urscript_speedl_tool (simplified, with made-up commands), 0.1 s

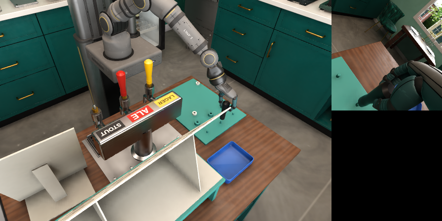R 255 634 666, 0 100 0, 76 0 -65, 20, tips 13 21 104, 20 54 105, 5 53 105. Base. Camera 747, 1 71 71, 100 -2 0

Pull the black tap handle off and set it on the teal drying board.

speedl(in_tool([-0.003, -0.003, 0.019, 0.00, 0.00, 0.00]), a=5)
rq_move(238)
set_thumb([0.000, 0.000, 0.000])
set_index([0.000, 0.000, 0.000])
set_middle([0.000, 0.000, 0.000])
set_base([0.000, 0.000, 0.00])
